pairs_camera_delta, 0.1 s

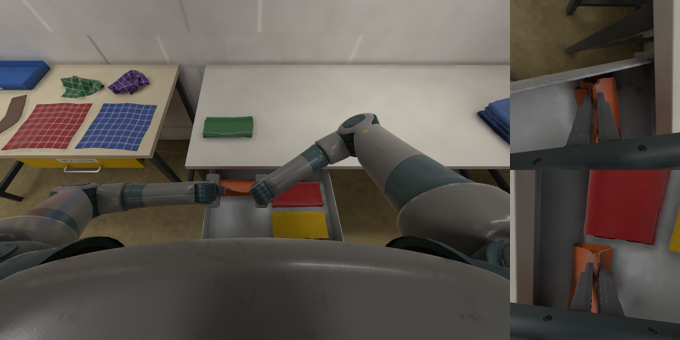R 27 92 857, 1 6 100, 0 100 -6, 8. L -167 91 855, 0 6 100, 0 -100 6, 8. Base. Head 0 62. Camera 1548, 0 -47 -88

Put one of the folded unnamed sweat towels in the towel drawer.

R: position x=+0 y=+20 z=+6 rotation rx=-3.6 ry=+0.0 rz=+0.0 grip=-1 | L: position x=+0 y=+19 z=+5 rotation rx=-3.6 ry=+0.0 rz=+0.0 grip=-1 | base forward=+0 left=+0 turn_left=+0.0
